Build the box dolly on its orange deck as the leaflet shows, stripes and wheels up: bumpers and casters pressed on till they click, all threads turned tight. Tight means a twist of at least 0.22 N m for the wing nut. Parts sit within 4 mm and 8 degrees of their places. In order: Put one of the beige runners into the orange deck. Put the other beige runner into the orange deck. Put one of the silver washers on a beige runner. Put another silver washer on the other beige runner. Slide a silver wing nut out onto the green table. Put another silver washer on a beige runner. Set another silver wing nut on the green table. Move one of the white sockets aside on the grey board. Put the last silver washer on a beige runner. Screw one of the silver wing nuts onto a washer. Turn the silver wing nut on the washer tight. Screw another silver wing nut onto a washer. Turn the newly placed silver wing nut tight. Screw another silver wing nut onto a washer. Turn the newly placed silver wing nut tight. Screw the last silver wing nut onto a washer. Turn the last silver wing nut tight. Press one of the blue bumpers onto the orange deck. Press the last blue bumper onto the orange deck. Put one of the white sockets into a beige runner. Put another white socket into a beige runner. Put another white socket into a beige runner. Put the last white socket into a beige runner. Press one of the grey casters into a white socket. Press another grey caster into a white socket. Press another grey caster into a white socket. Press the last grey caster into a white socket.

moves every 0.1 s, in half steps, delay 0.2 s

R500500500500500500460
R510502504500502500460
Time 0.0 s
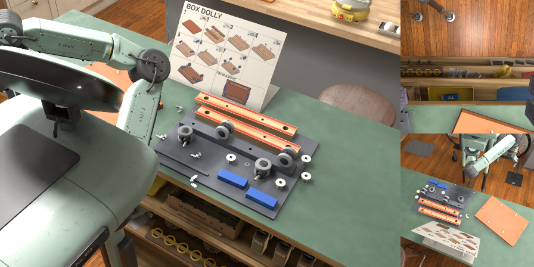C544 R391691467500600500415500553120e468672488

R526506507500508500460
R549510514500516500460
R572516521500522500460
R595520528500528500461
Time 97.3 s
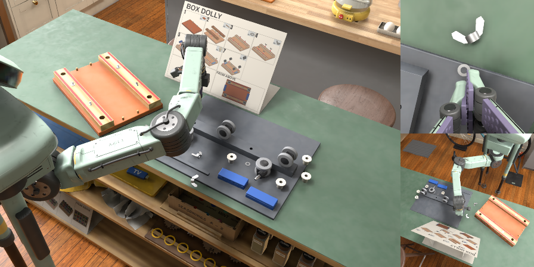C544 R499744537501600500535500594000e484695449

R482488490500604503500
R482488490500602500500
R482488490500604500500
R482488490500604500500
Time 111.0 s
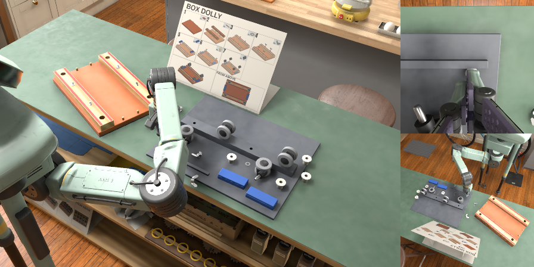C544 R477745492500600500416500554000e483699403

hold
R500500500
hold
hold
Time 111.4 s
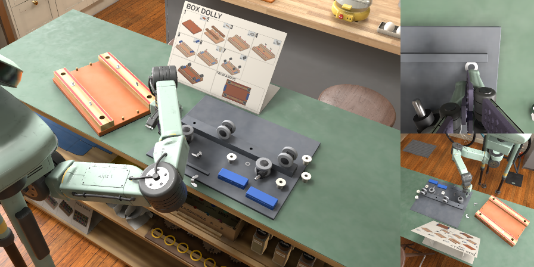C544 R478745494500600500416500554000e482696404

R503500505
R506498511
R508498512
R506498511
R503500508
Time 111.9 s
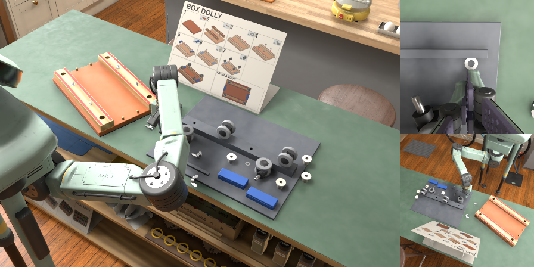C544 R478744495500600500416500554000e483696405

R502500504
hold
hold
R500512500
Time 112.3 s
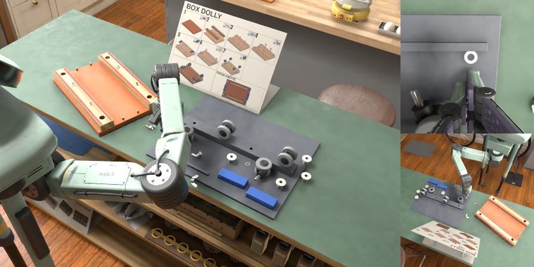C544 R479744496500600500416500554000e483696407

R500524500
R500526500
R500520500
R498510496
R497502492
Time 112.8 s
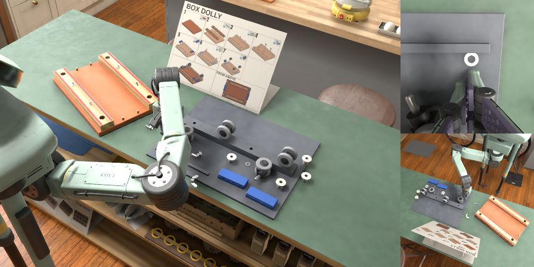C544 R479748496500600500416500554000e483697407

R495500493
hold
hold
R497496497
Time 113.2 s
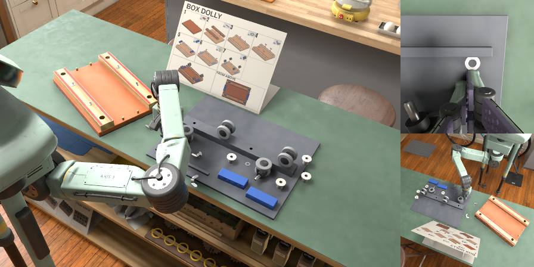C544 R479749496500600501416500554000e483698406

R498494499
R498490499
R497488497
R495490493
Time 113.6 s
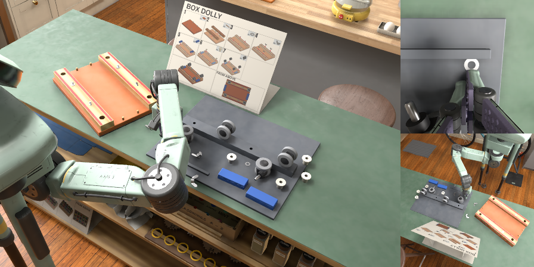C544 R479748495500600500416500554000e483698405

R497492492
R495494490
R494496492
R494498492
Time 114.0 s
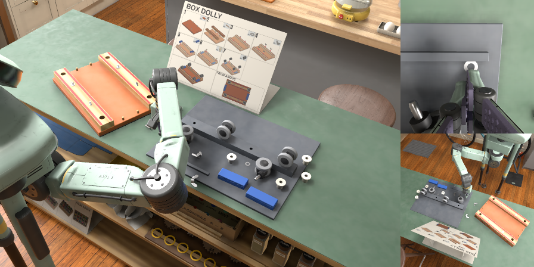C544 R478746494500600500416500554000e483697404

R497498492
R498498496
R498498499
R500496500
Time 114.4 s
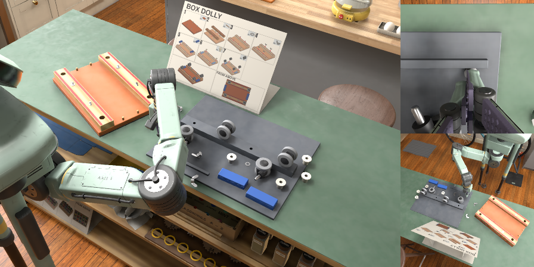C544 R477746492500600500416500554000e482697403

R502494501
R505496507
R506500511
R505502510
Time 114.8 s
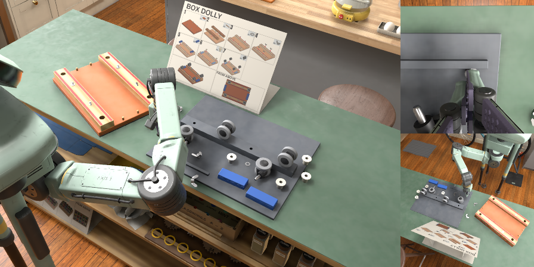C544 R477745492500600500416500554000e482696403

hold
hold
hold
R508498509
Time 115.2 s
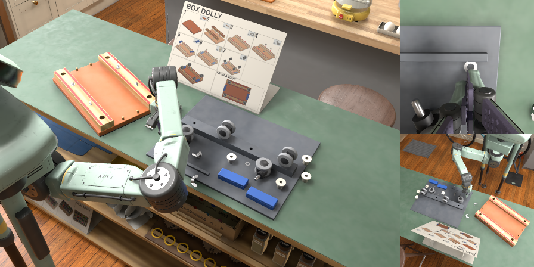C544 R478745494500600500416500554000e482696404

R511496518
R508498515
hold
hold
hold
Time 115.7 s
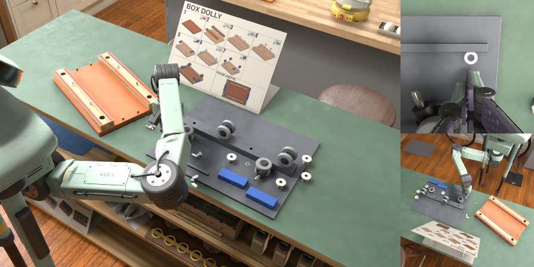C544 R479744496500600500416500554000e483696407

R501512498
R501524498500498500500
R500526500
R498518499
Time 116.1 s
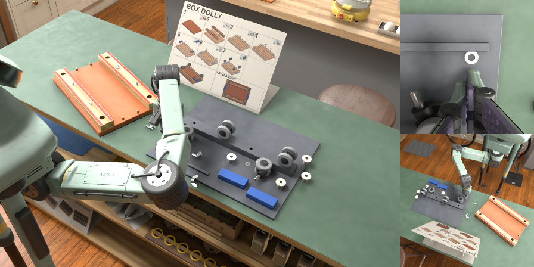C544 R479745496500600500416500554000e483696407

R497510495
R497502492
R497500495
hold
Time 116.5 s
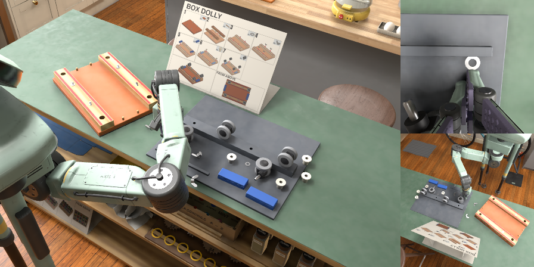C544 R479749496500600500415500553000e483698406

hold
R496496499
R495490496
R495488496
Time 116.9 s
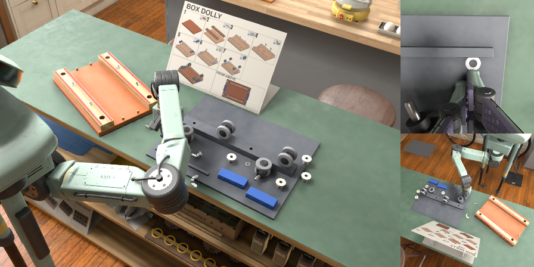C544 R479749495500600501415500553000e483698405

R495488493
R494490492
R492492491
R492496491
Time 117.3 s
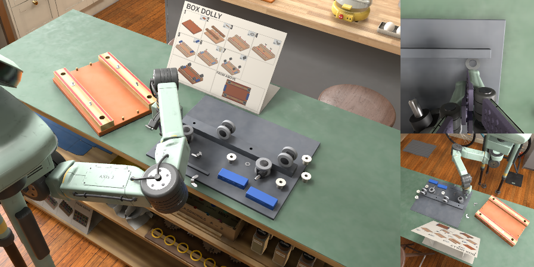C544 R478747495500600501415500553000e483697405

R495498490
R497498492
R495498493
hold
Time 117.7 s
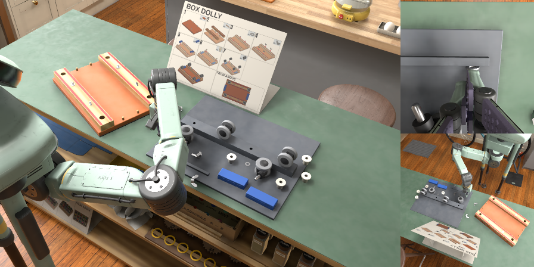C544 R477746492500600500415500553000e482697403

R498498499
R500496500
R502494501
R505496507
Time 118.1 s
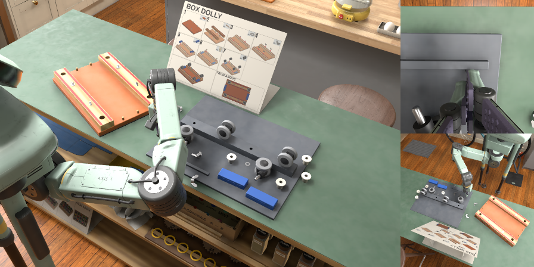C544 R476745492500600500415500553000e482697402

R506500511
R505502510
hold
hold
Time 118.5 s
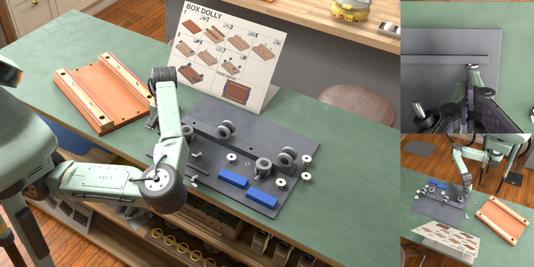C544 R477745493500600500415500553000e482696404

hold
R502512501
R503522503
R502520501
R497512497
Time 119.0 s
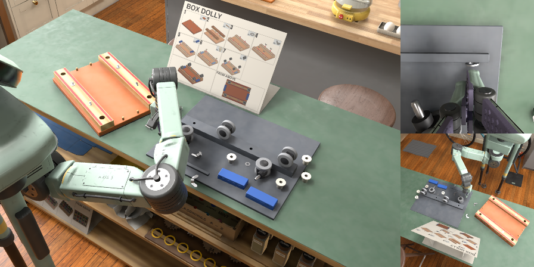C544 R478747494500600500415500553000e482697404

R495506493
R495500490
R497496492
R498494496
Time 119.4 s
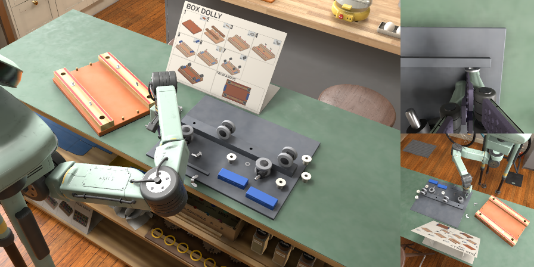C544 R477749493500600500415500553000e483698404

R498492499
R498492499
R497494497
R495496496
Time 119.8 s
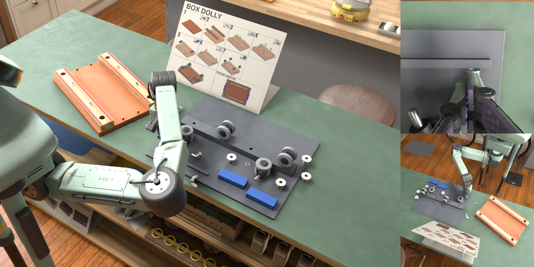C544 R477748492500600501415500553000e482698403

hold
R500500497
hold
hold
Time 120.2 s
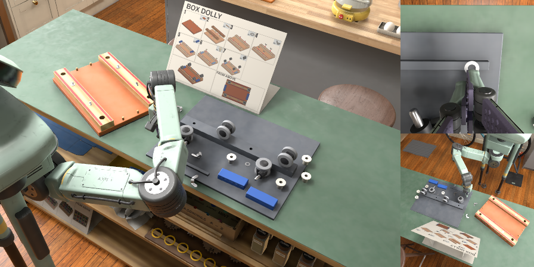C544 R476747492500600500415500553000e482698402

hold
R497490500500508500500
R497480497500520500526
R497480495498544499500
R495486493500568500500e485462492
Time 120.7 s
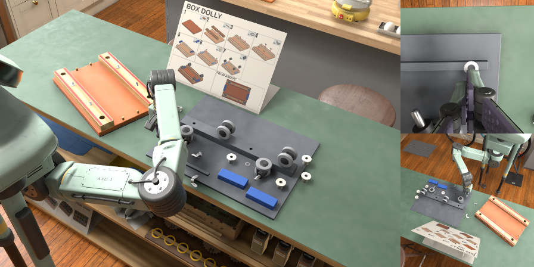C544 R476746492500600500418500557000e482697402

R491488492500586500500
R491490489500596500500
R491490489500602500500
R491492489502602501500e491488489
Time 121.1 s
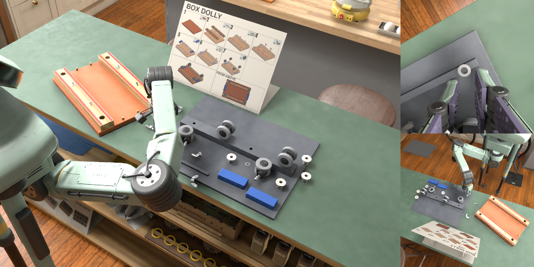C544 R475742490501600500458501591022e479690401

R491492492502594501500e495498490
R494494492502584501500e499508492
R495494493500564500500e501508496
R495496496499540502500
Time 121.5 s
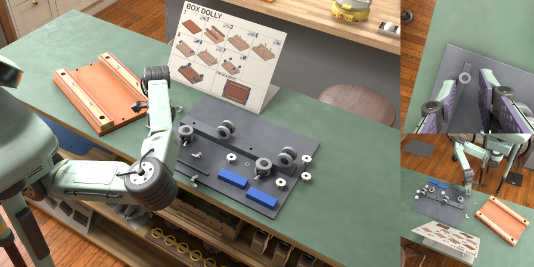C544 R473741488500600500529500596026e476685398

R498500499499518502500
R500500500500506500500
hold
hold
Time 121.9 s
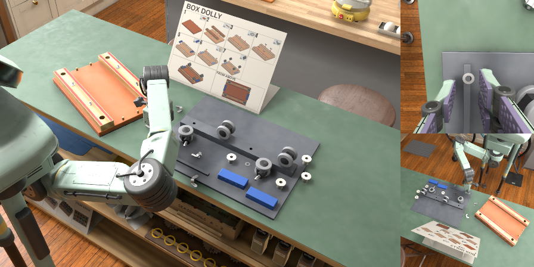C544 R472740487500600500553500585026e476685397

hold
R500516500
R500530500
R499536502
R499534502
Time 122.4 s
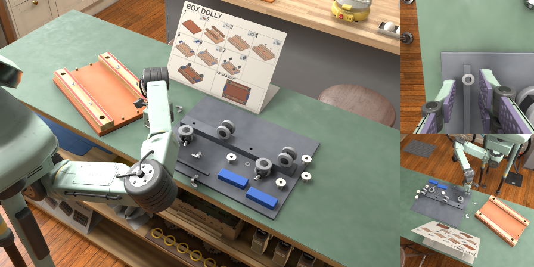C544 R472742487500600500553500585026e476686397

R500520500
R500506500
hold
R500500500500500500474
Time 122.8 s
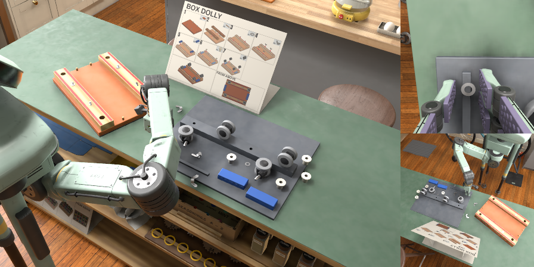C544 R472748487500600500553500585026e477689397

hold
hold
hold
hold
hold
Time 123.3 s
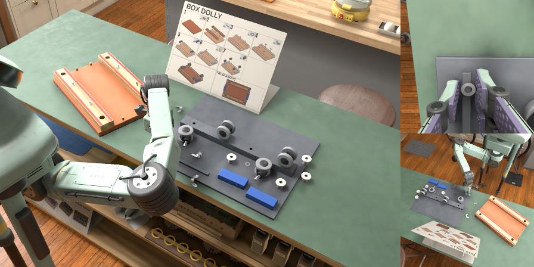C544 R472748487500600500553500585014e477689397

hold
hold
hold
hold
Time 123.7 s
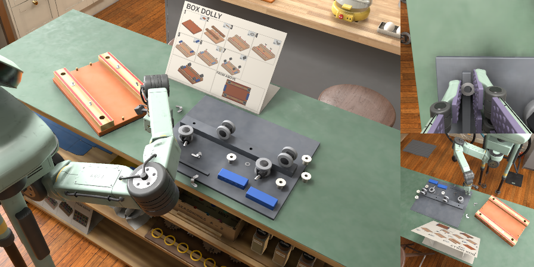C544 R472748487500600500553500585013e477689397

R499484502
R496468510
R487454533
R477450562
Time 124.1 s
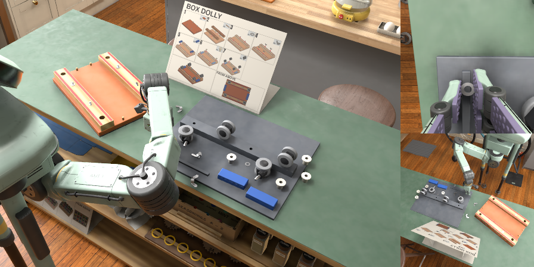C544 R472746488500600500553500585013e477688397

R468460591e526490600
R459474610e529506624
R455486621
R457490619
